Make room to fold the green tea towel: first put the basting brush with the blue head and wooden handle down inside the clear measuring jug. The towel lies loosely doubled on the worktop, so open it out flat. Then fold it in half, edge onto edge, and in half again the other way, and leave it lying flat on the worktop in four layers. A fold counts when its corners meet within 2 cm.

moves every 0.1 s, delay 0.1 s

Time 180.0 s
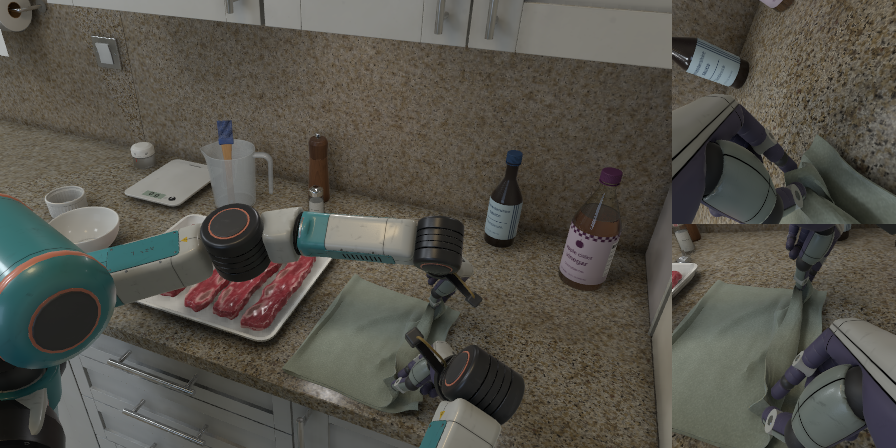C532 R526666395441577525551512585002t515532622i517562622m506536587r492531578l482532570e499658300 L548666443475595520431497428001t515467622i517438622m506463587r491468578l482468570e461628430

R504494497498500497500i500507500 L504494499500500497500t500508500
R501492499498500494500i501502500 L502492500498500494500t500503501i501497500
R500491500497500492500 L501490500497500493500
R501491499497500492500 L501490499497500493500
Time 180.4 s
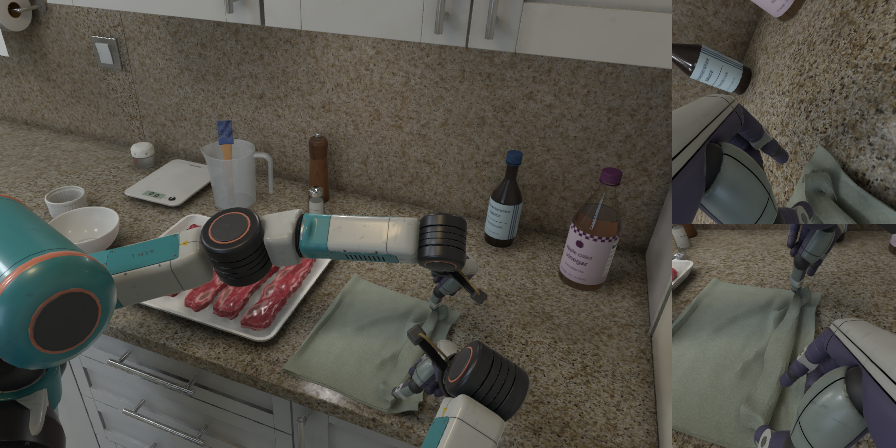C532 R528664393444580523552512585021t515519622i515576623m506536587r492531578l482532570e499656300 L550664443479596519431499428022t515481622i515425623m506463587r491468578l482468570e461627429

R502492499497500492500 L502490499497500493500
R501491499496500491500 L501490499497500493500
R500491499496500491500 L501489498497500492500
R501491499497500492500 L502490500497500492500
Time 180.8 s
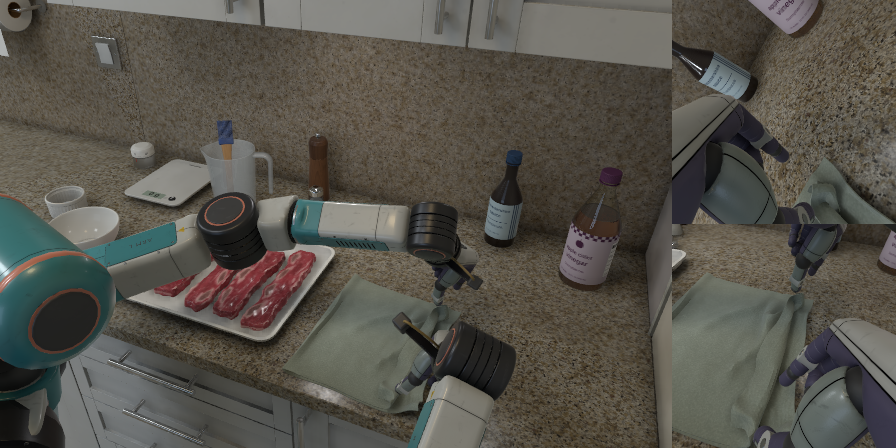C532 R529661392455587519553510584022t515519622i515576623m506536587r492531578l482532570e499652300 L551660442490598515431503428023t515481622i515424623m506463587r491468578l482468570e458625436

R501492501497499492500 L501492501497500494500
R501491501496500492500 L500493500497500495500
R500492500497500493500 L500495500
R500493499498500494500 L500498500500500499500
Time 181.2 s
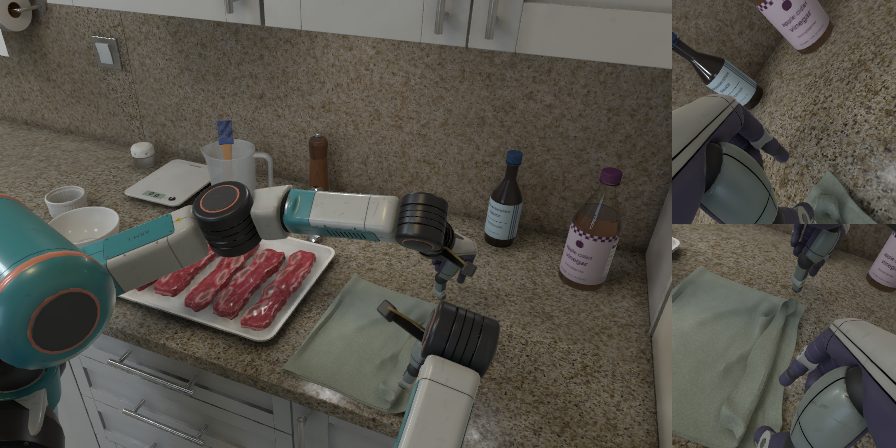C532 R530658392466593514554507584022t515519622i515576623m506536587r492531578l482532570e500648300 L552657442500599510431507428023t515481622i515424623m506463587r491468578l482468570e456623441

R501496499498500496500
R500499499 L500500499
hold
hold
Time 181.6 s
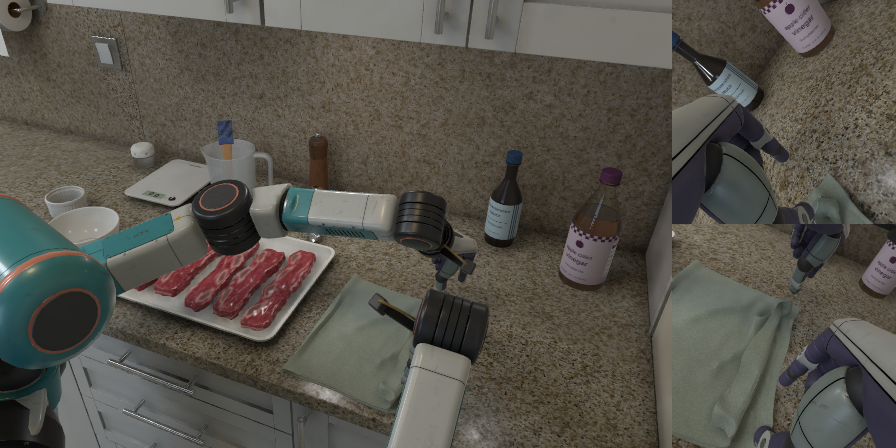C532 R531656392472595511554506584022t515519622i515576623m506536587r492531578l482532570e500647301 L552656442500599510431508428023t515481622i515424623m506463587r491468578l482468570e456623442

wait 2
R499499500 L499499499
R498499501 L499499497
hold
R498499501
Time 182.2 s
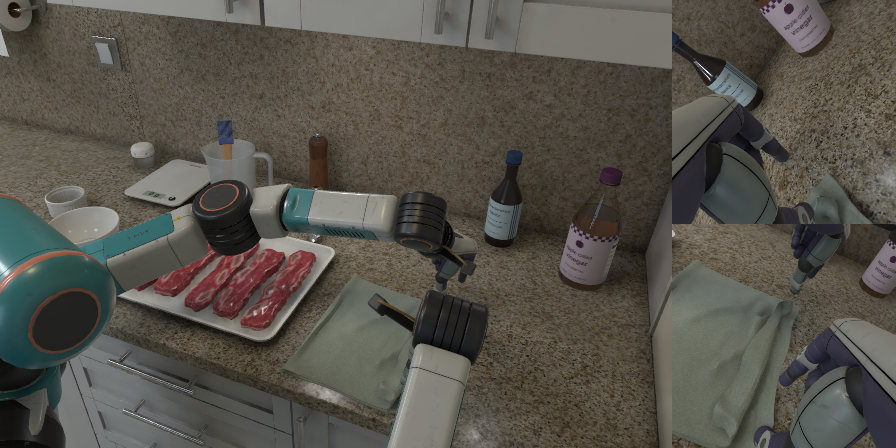C532 R530656392472595511554506584022t515519622i515576623m506536587r492531578l482532570e500647300 L552656441500599510431508428023t515481622i515424623m506463587r491468578l482468570e456623442

hold
hold
hold
hold
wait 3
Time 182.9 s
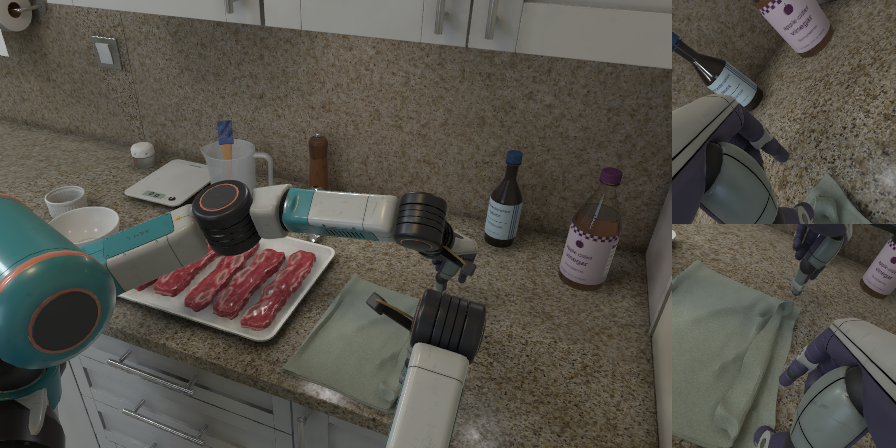C532 R530656392472595511554506584022t515519622i515576623m506536587r492531578l482532570e500647301 L552656441500599510431508428023t515481622i515424623m506463587r491468578l482468570e456623442

hold
hold
hold
hold
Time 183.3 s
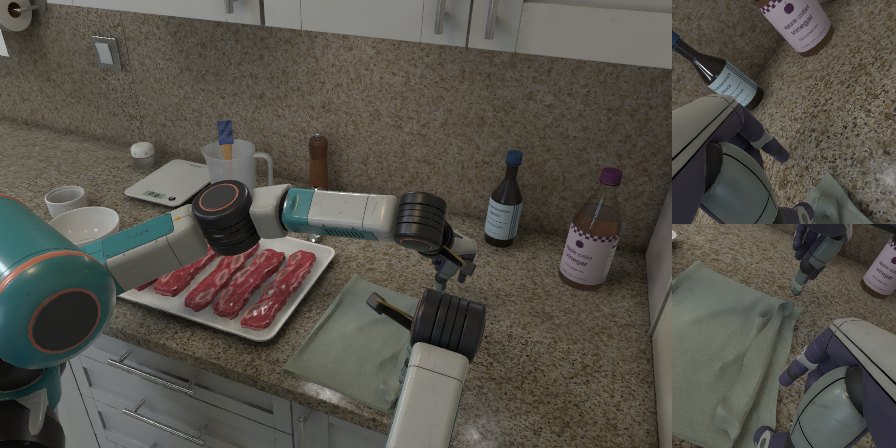C532 R530656393472595511554506584022t515519622i515576623m506536587r492531578l482532570e500647301 L552656441500599510431508428023t515481622i515424623m506463587r491468578l482468570e456623442

hold
hold
hold
hold
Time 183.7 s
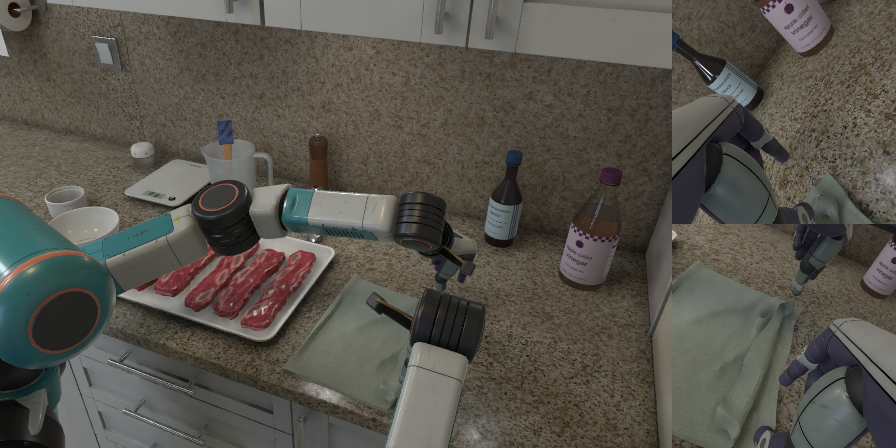C532 R530656393472595511554506584022t515519622i515576623m506536587r492531578l482532570e500647301 L552656441500599510431508428023t515481622i515424623m506463587r491468578l482468570e456623442

hold
hold
hold
hold
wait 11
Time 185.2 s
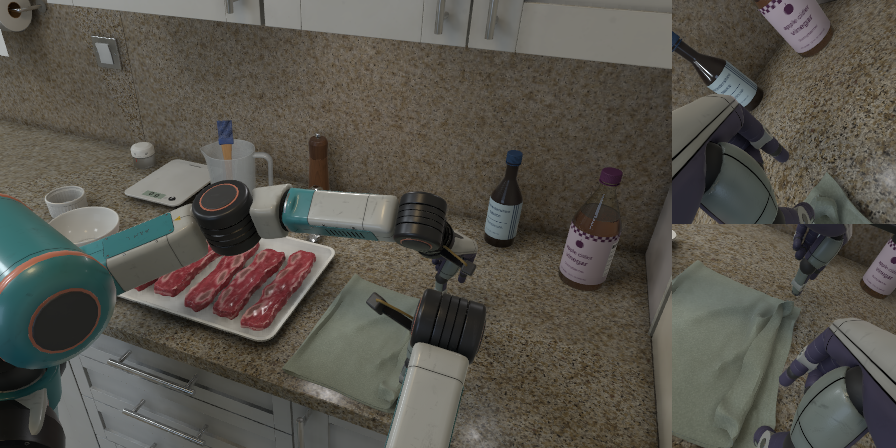C532 R530656393472595511554506584022t515519622i515576623m506536587r492531578l482532570e500647301 L552656441500599510431508428023t515481622i515424623m506463587r491468578l482468570e456623442

hold
hold
R499499499 L499499499
L500500500
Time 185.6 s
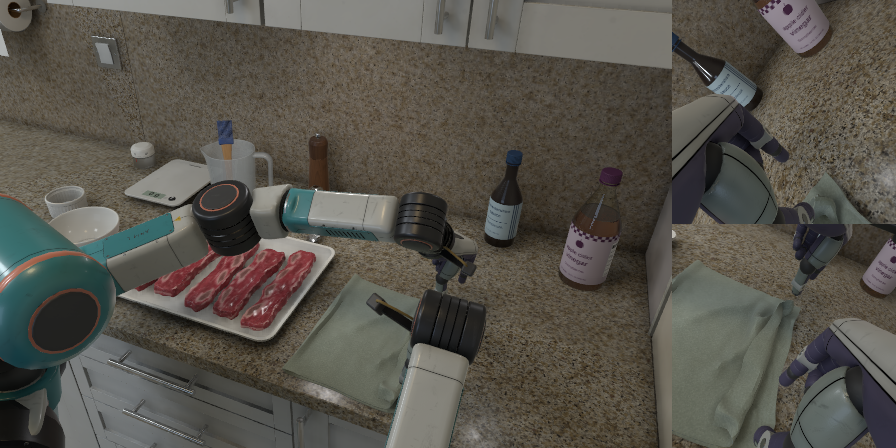C532 R530656392472595511554506584022t515519622i515576623m506536587r492531578l482532570e500647300 L552656441500599510431508428023t515481622i515424623m506463587r491468578l482468570e456623441

L500500501
R500499501 L499499501
L499499501
hold
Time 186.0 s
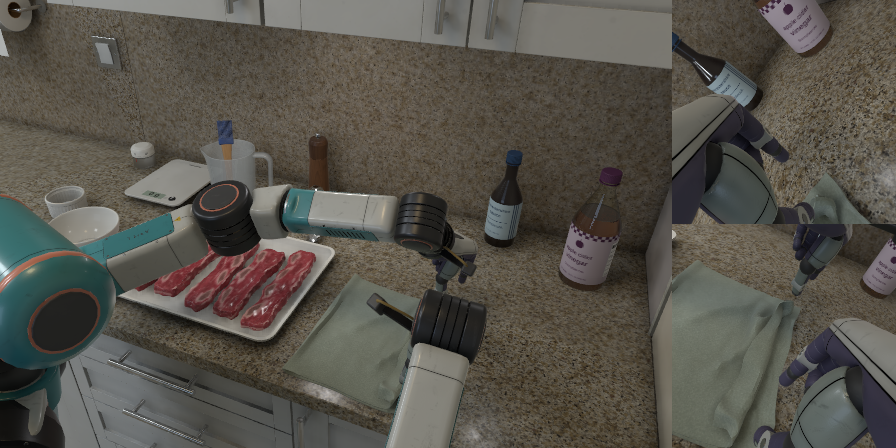C532 R530656393472595511554506584022t515519622i515576623m506536587r492531578l482532570e500647301 L552656441500599510431508428023t515481622i515424623m506463587r491468578l482468570e456623441

hold
hold
hold
hold
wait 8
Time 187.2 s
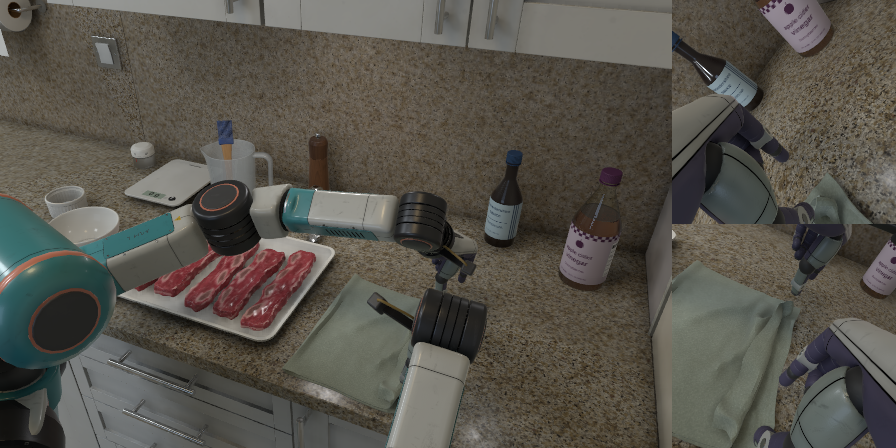C532 R530656393472595511554506584022t515519622i515576623m506536587r492531578l482532570e500647301 L552656441500599510431508428023t515481622i515424623m506463587r491468578l482468570e456623442

hold
hold
hold
hold
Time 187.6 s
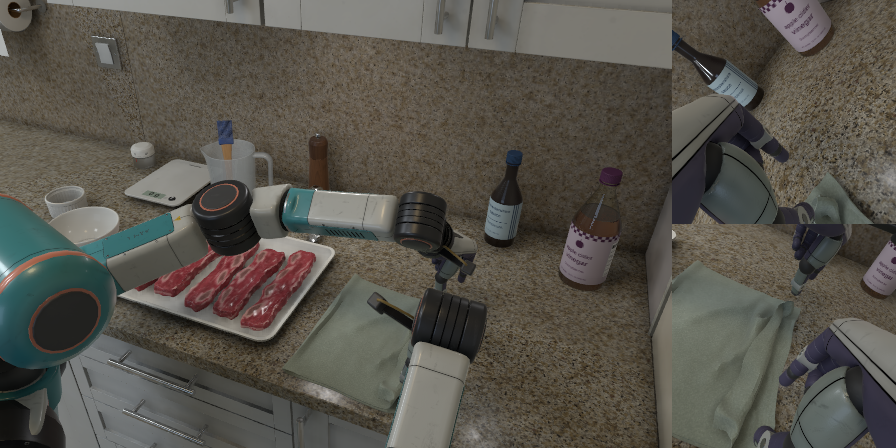C532 R530656393472595511554506584022t515519622i515576623m506536587r492531578l482532570e500647301 L552656442500599510431508428023t515481622i515424623m506463587r491468578l482468570e456623442

hold
hold
R499499498
hold
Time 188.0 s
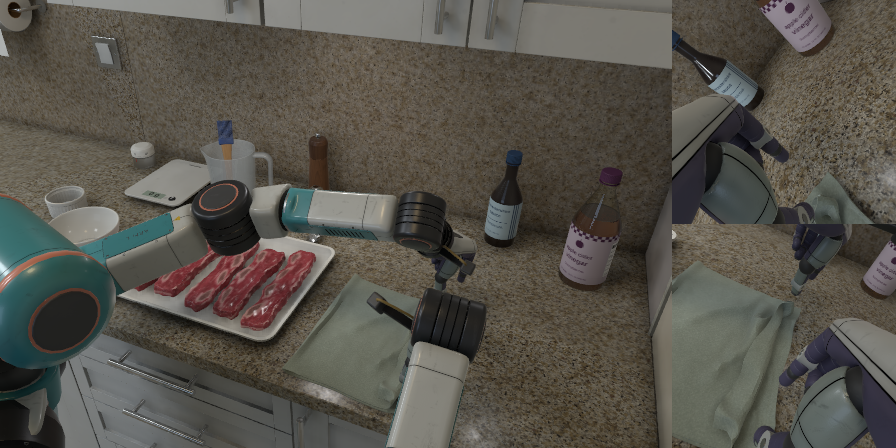C532 R530656393472595511554506584022t515519622i515576623m506536587r492531578l482532570e500647301 L552656442500599510431508428023t515481622i515424623m506463587r491468578l482468570e456623442

hold
hold
hold
hold
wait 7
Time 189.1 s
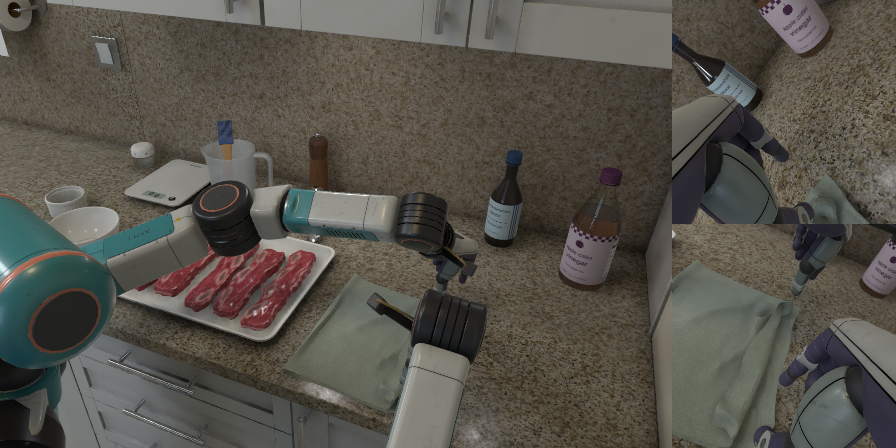C532 R530656392472595511554506584022t515519622i515576623m506536587r492531578l482532570e500647300 L553656441500599510431508428023t515481622i515424623m506463587r491468578l482468570e456623441

hold
hold
R499499500
R499499501
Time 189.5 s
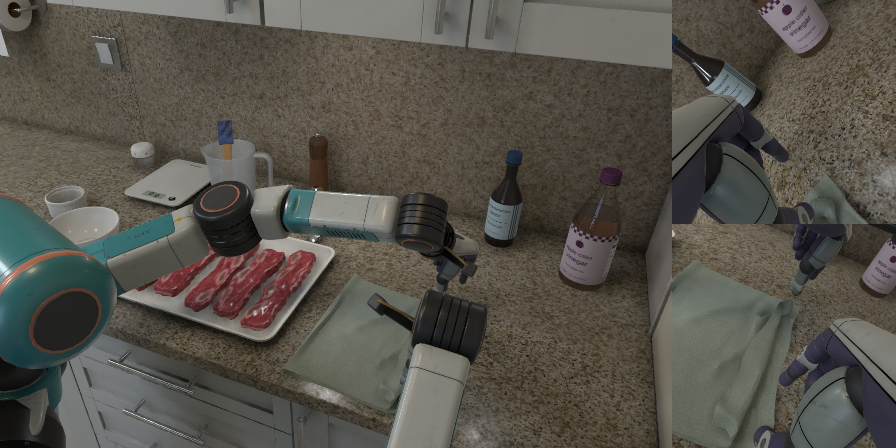C532 R530656392472595511555506584022t515519622i515576623m506536587r492531578l482532570e500647300 L553657441500599510431508428023t515481622i515424623m506463587r491468578l482468570e456623441

hold
hold
hold
hold
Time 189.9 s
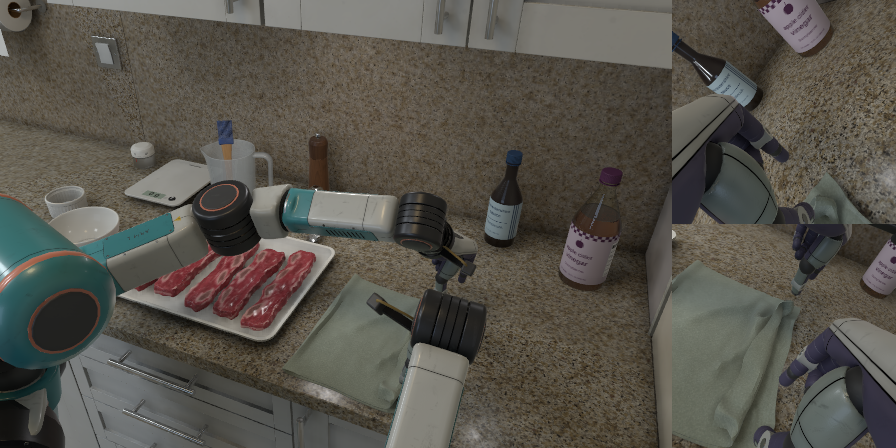C532 R530656392472595511554506584022t515519622i515576623m506536587r492531578l482532570e500647301 L552656441500599510431508428023t515481622i515424623m506463587r491468578l482468570e456623442

hold
hold
hold
hold
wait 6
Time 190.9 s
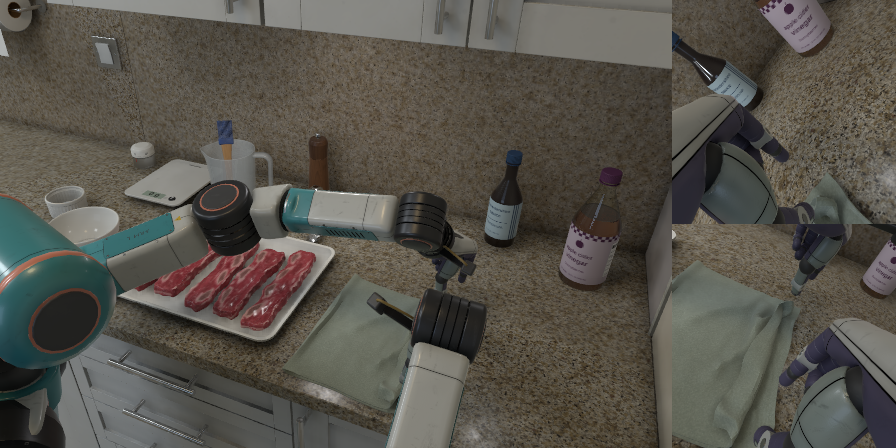C532 R530656393472595511554506584022t515519622i515576623m506536587r492531578l482532570e500647301 L552656441500599510431508428023t515481622i515424623m506463587r491468578l482468570e456623442

hold
hold
hold
R499499500
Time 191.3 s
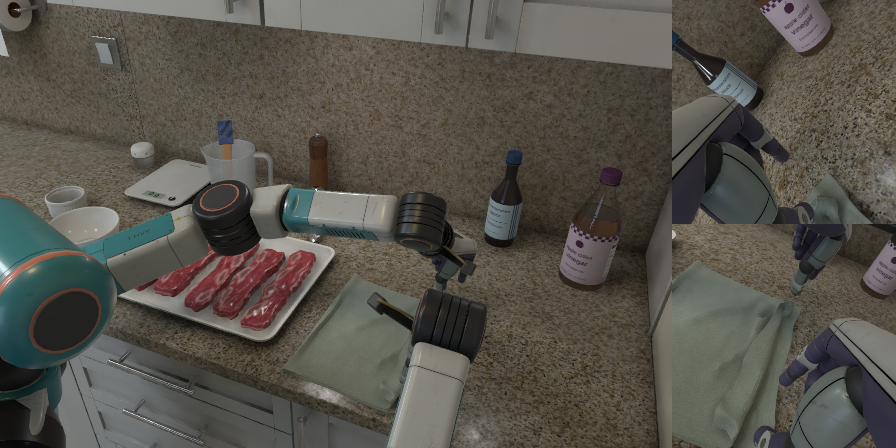C532 R530656393472595511554506584022t515519622i515576623m506536587r492531578l482532570e500647301 L552657442500599510431508428023t515481622i515424623m506463587r491468578l482468570e456623442

hold
R500500499
hold
hold
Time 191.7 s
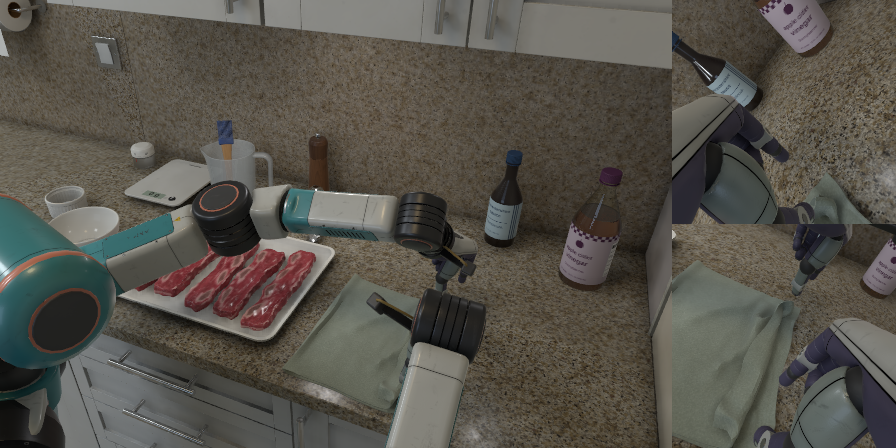C532 R530656393472595511554506584022t515519622i515576623m506536587r492531578l482532570e500647301 L552656441500599510431508428023t515481622i515424623m506463587r491468578l482468570e456623441

hold
hold
hold
hold
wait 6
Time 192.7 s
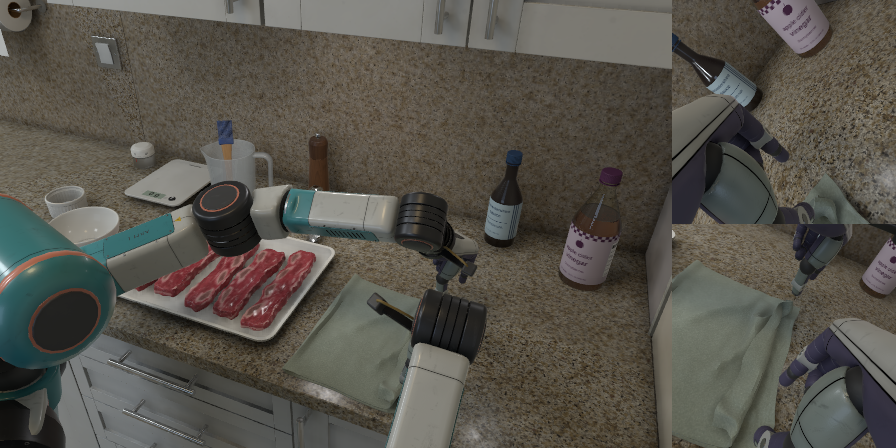C532 R530656392472595511554506584022t515519622i515576623m506536587r492531578l482532570e500647301 L553656441500599510431508428023t515481622i515424623m506463587r491468578l482468570e456623441

hold
hold
hold
R499499500
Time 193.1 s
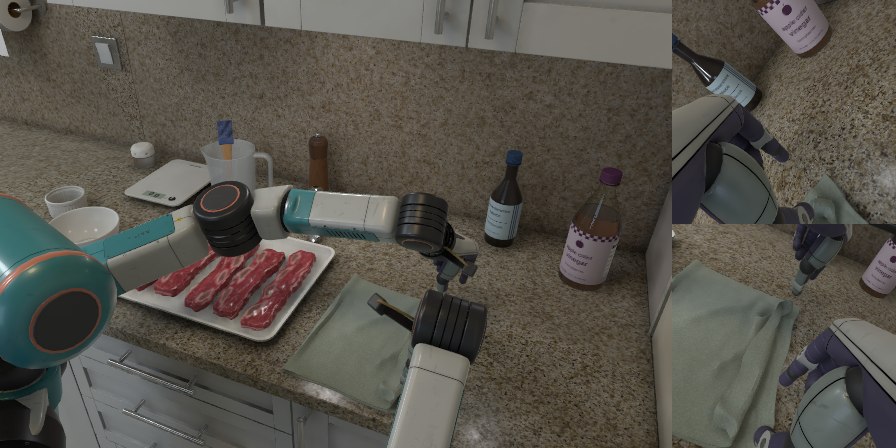C532 R530656392472595511555506584022t515519622i515576623m506536587r492531578l482532570e500647300 L553657441500599510431508428023t515481622i515424623m506463587r491468578l482468570e456623441

R500500501
hold
R499499501
hold
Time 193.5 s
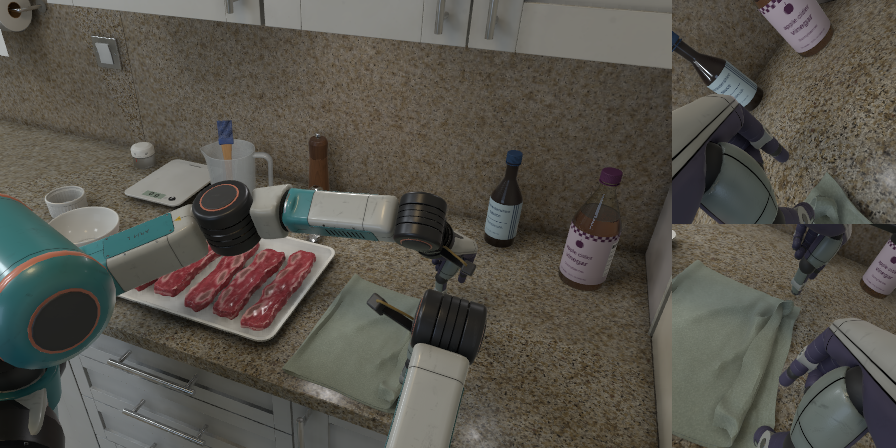C532 R530656392472595511554506584022t515519622i515576623m506536587r492531578l482532570e500647301 L552656441500599510431508428023t515481622i515424623m506463587r491468578l482468570e456623442

hold
hold
L500499498
hold
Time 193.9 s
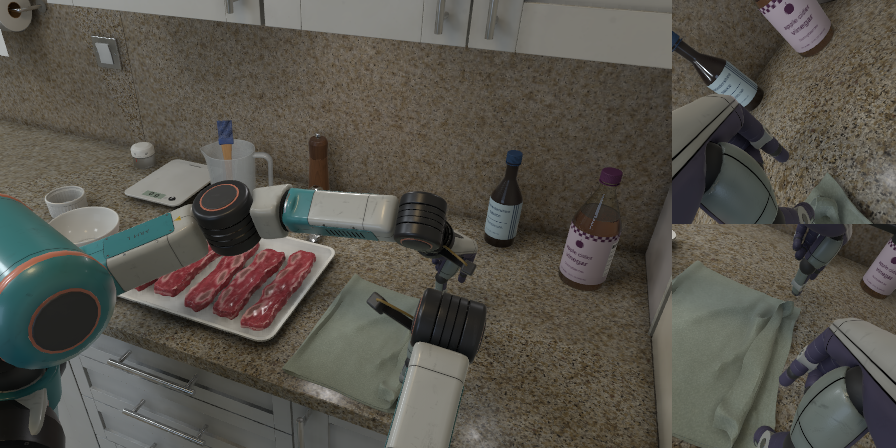C532 R530656393472595511554506584022t515519622i515576623m506536587r492531578l482532570e500647301 L552656441500599510431508428023t515481622i515424623m506463587r491468578l482468570e456623442

hold
hold
hold
hold
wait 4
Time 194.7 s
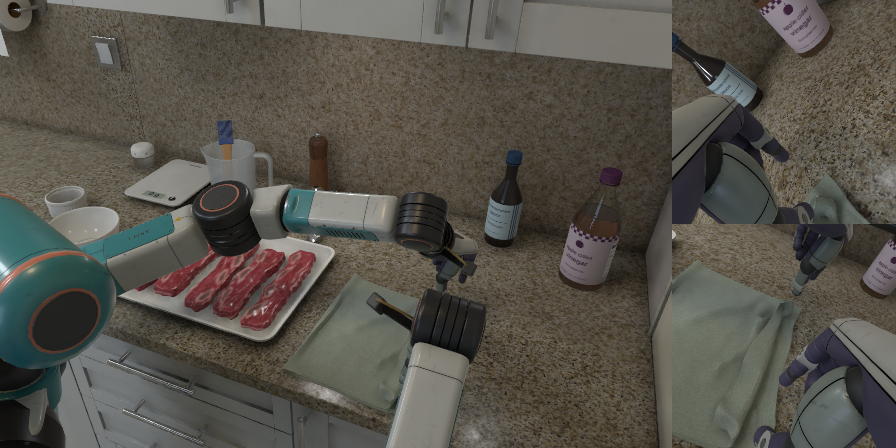C532 R530656393472595511554506584022t515519622i515576623m506536587r492531578l482532570e500647301 L553656441500599510431508428023t515481622i515424623m506463587r491468578l482468570e456623441

hold
R499499499
L499500500
L500500499
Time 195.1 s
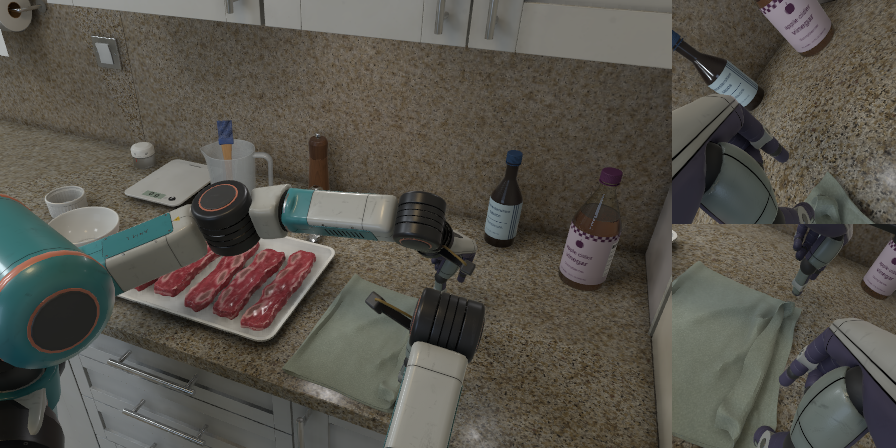C532 R530656393472595511554506584022t515519622i515576623m506536587r492531578l482532570e500647301 L552656441500599510431508428023t515481622i515424623m506463587r491468578l482468570e456623441

hold
hold
hold
hold
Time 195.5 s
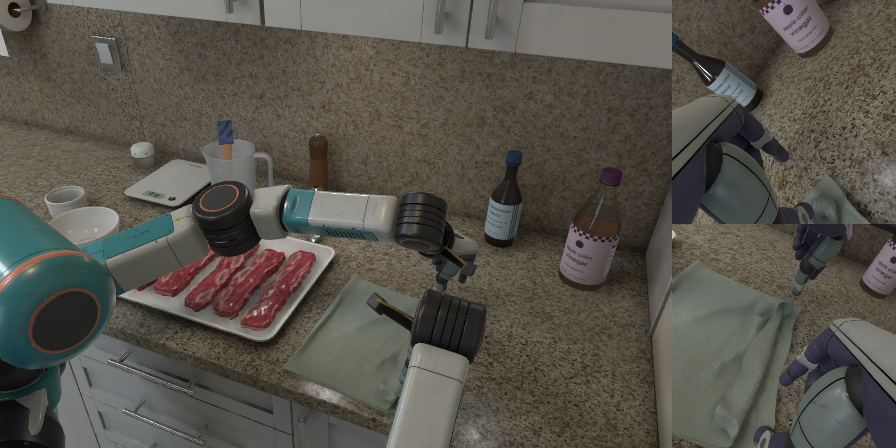C532 R530656392472595511554506584022t515519622i515576623m506536587r492531578l482532570e500647301 L553656441500599510431508428023t515481622i515424623m506463587r491468578l482468570e456623441

L498499501
hold
L499499501
R500499500
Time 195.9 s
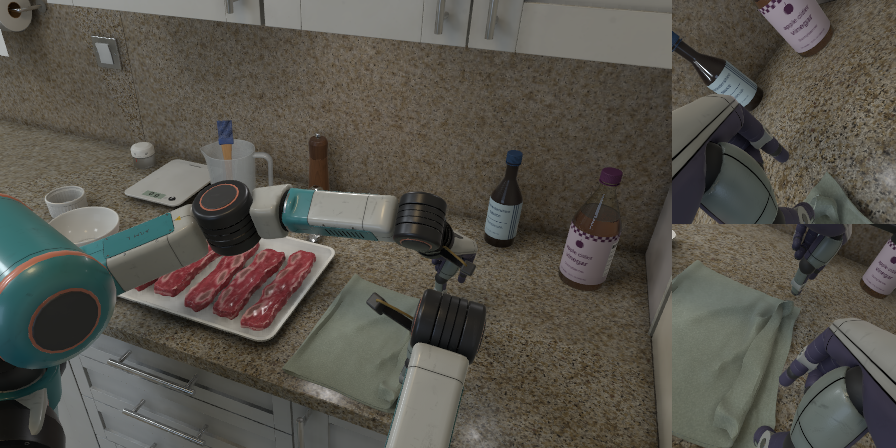C532 R530656393472595511554506584022t515519622i515576623m506536587r492531578l482532570e500647301 L552656441500599510431508428023t515481622i515424623m506463587r491468578l482468570e456623442

hold
hold
hold
hold
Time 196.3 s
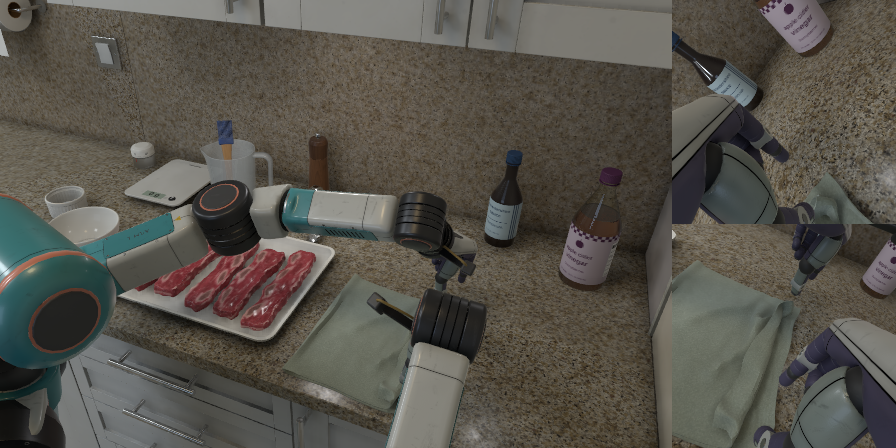C532 R530656393472595511554506584022t515519622i515576623m506536587r492531578l482532570e500647301 L552656441500599510431508428023t515481622i515424623m506463587r491468578l482468570e456623442

hold
hold
L500499500
R500500501 L500500501
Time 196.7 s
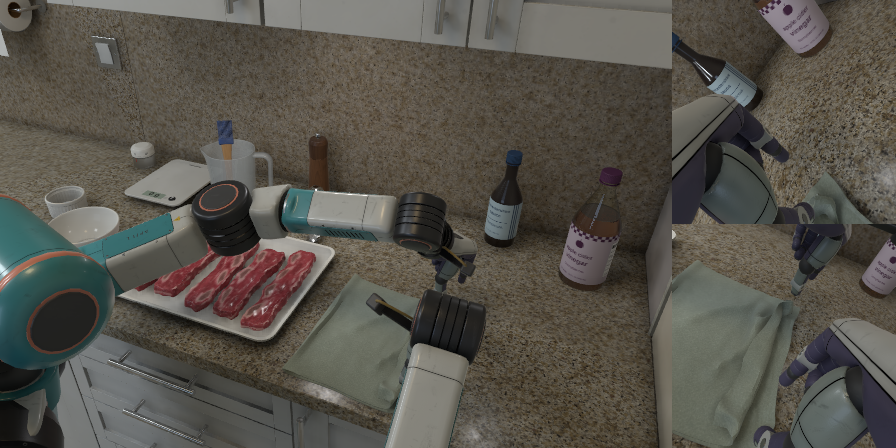C532 R530656392472595511555506584022t515519622i515576623m506536587r492531578l482532570e500647300 L552656441500599510431508428023t515481622i515424623m506463587r491468578l482468570e456623442

hold
hold
hold
hold
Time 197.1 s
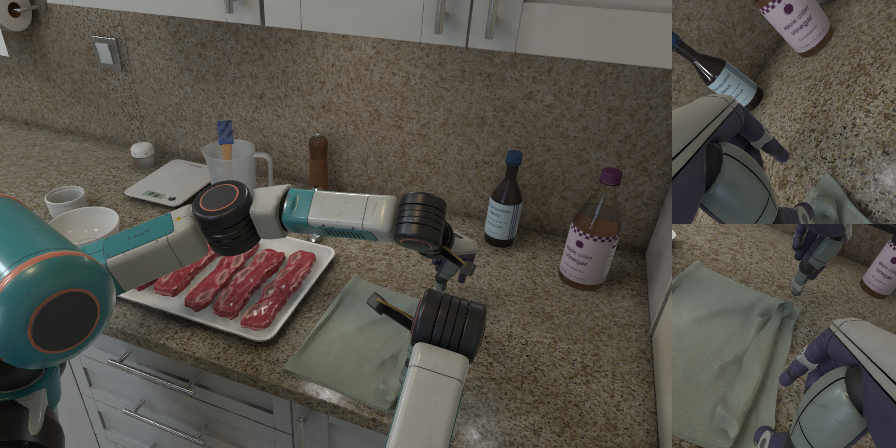C532 R530656393472595511554506584022t515519622i515576623m506536587r492531578l482532570e500647301 L552656441500599510431508428023t515481622i515424623m506463587r491468578l482468570e456623442

hold
hold
L500499499
hold
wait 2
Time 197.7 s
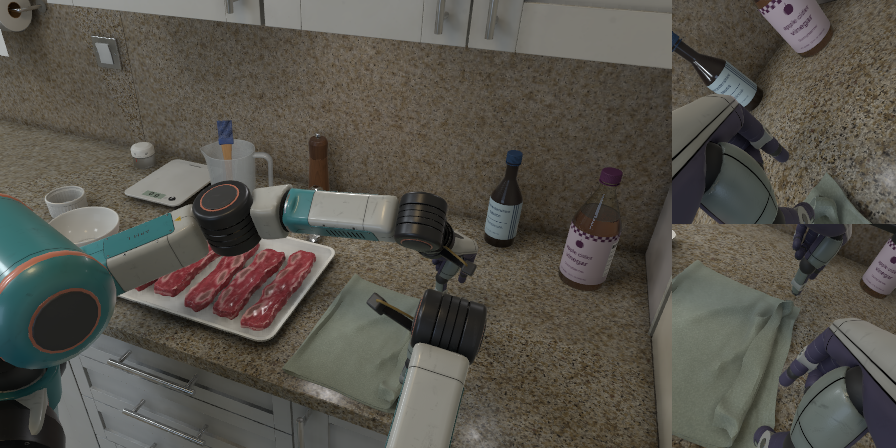C532 R530656392472595511554506584022t515519622i515576623m506536587r492531578l482532570e500647301 L552656441500599510431508428023t515481622i515424623m506463587r491468578l482468570e456623442

hold
hold
hold
hold
hold
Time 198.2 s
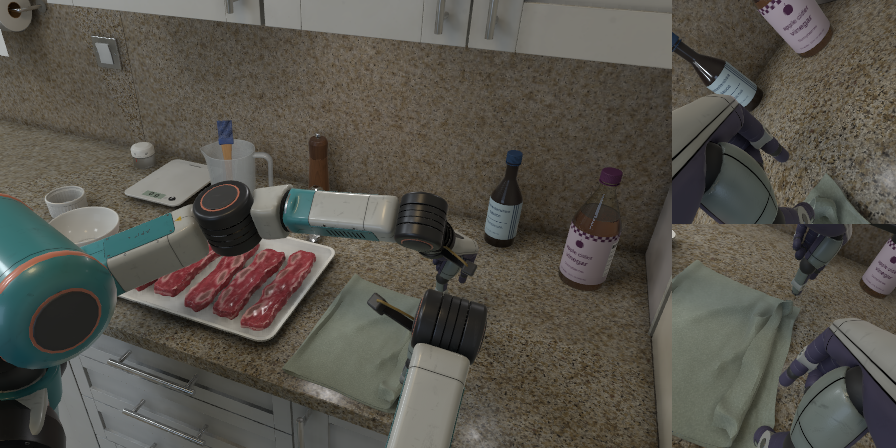C532 R530656392472595511554506584022t515519622i515576623m506536587r492531578l482532570e500647301 L553657441500599510431508428023t515481622i515424623m506463587r491468578l482468570e456623442

R499499500
L500500500
L500500499
hold
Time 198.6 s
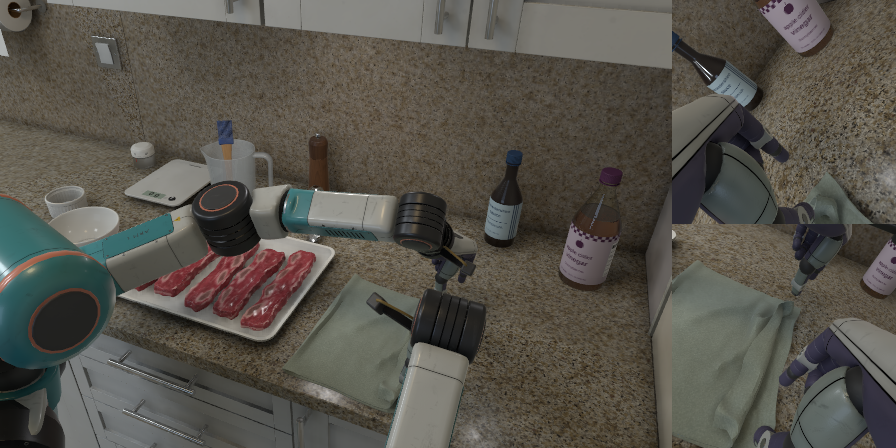C532 R530656393472595511554506584022t515519622i515576623m506536587r492531578l482532570e500647301 L552657441500599510431508428023t515481622i515424623m506463587r491468578l482468570e456623442

hold
L500499500
R499499500
L499500501
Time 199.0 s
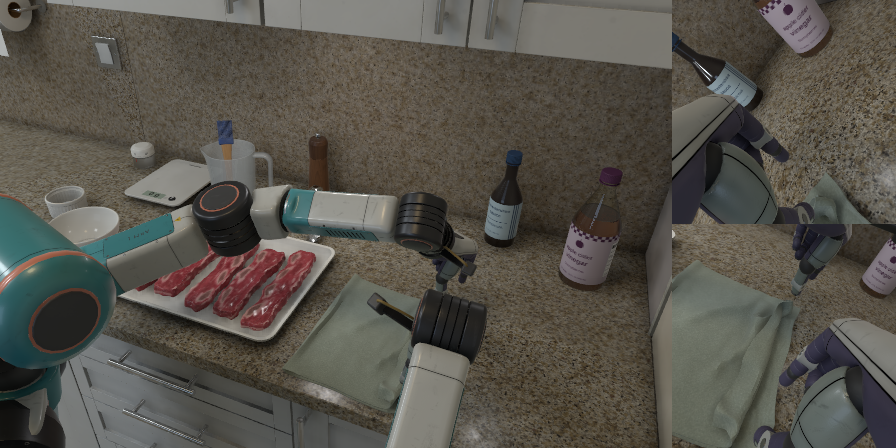C532 R530656392472595511554506584022t515519622i515576623m506536587r492531578l482532570e500647301 L553656441500599510431508428023t515481622i515424623m506463587r491468578l482468570e456623441

hold
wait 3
L499499500
hold
hold
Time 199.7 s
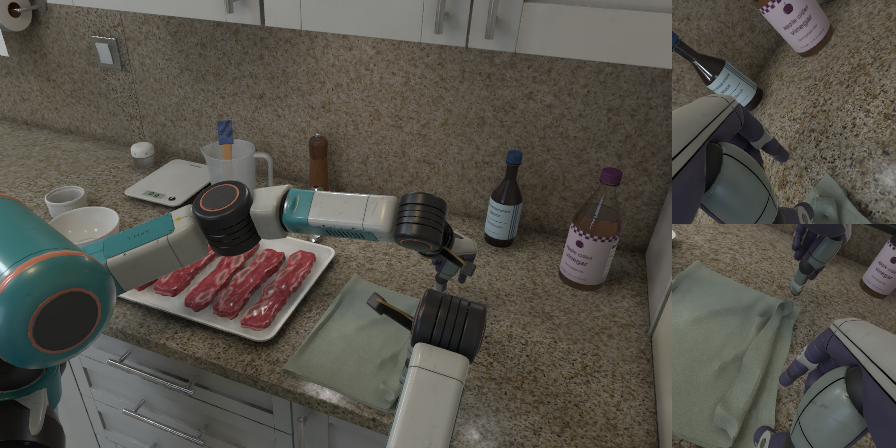C532 R530656392472595511554506584022t515519622i515576623m506536587r492531578l482532570e500647301 L552657441500599510431508428023t515481622i515424623m506463587r491468578l482468570e456623442

hold
hold
R499499500
L500499500
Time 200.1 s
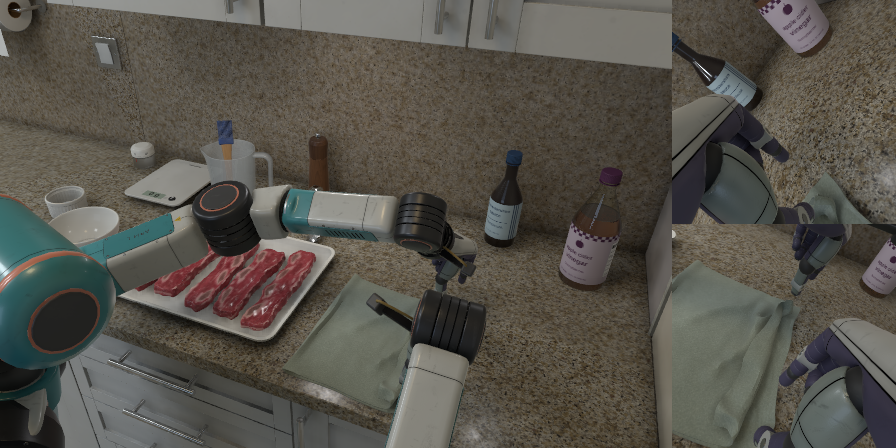C532 R530656392472595511554506584022t515519622i515576623m506536587r492531578l482532570e500647300 L552656441500599510431508428023t515481622i515424623m506463587r491468578l482468570e456623442

R500500501 L500500501
hold
hold
hold
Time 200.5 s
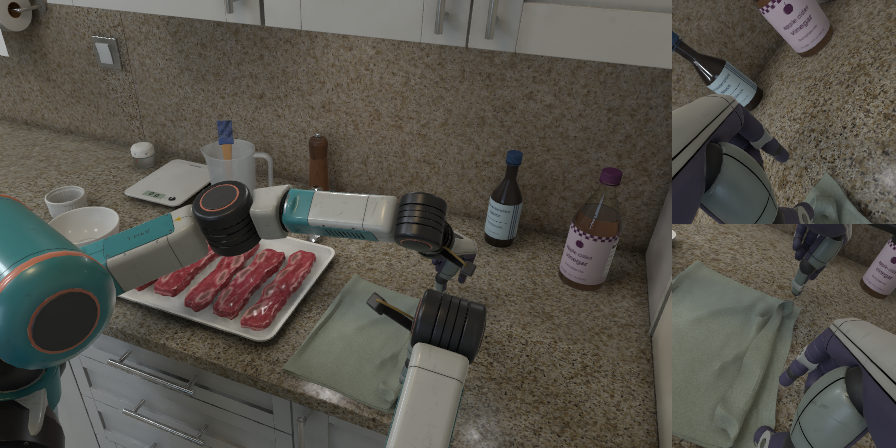C532 R530656392472595511554506584022t515519622i515576623m506536587r492531578l482532570e500647301 L552656441500599510431508428023t515481622i515424623m506463587r491468578l482468570e456623442

L500499500
hold
hold
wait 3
R500499500
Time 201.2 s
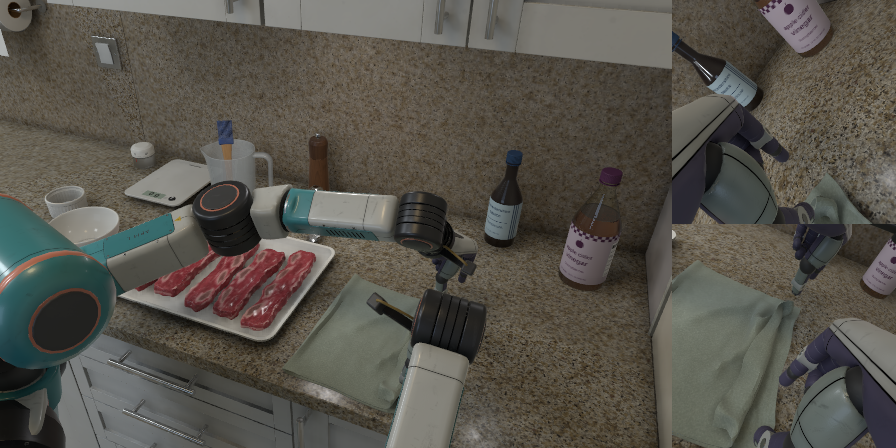C532 R530656392472595511554506584022t515519622i515576623m506536587r492531578l482532570e500647301 L552656441500599510431508428023t515481622i515424623m506463587r491468578l482468570e456623442

hold
hold
hold
hold
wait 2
